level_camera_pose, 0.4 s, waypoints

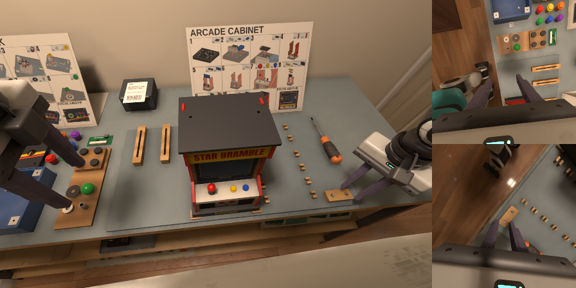R 364 487 206, 0 100 1, -59 -1 81, 29. L -264 319 152, 0 100 0, -10 0 99, 70. Base. Head -8 54. Camera 547, 0 81 59, 100 0 0
R591622301500600501441499581029 L434580288500600500490500599070 B500500500 E500500

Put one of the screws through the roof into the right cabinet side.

R592628302
